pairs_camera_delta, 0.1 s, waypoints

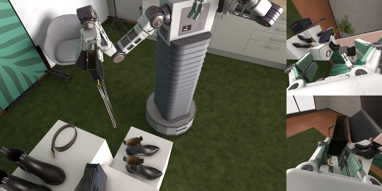R -226 -179 845, 23 96 -15, -97 24 3, 31. L 231 -414 854, -50 85 -16, -26 -32 -91, 112. Camera 1021, -2 -64 -77

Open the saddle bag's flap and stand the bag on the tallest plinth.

R: position x=-29 y=-2 z=-2 rotation rx=-0.6 ry=-1.4 rz=-0.2 grip=-2 | L: position x=+2 y=-4 z=+3 rotation rx=+0.7 ry=-0.3 rz=-0.4
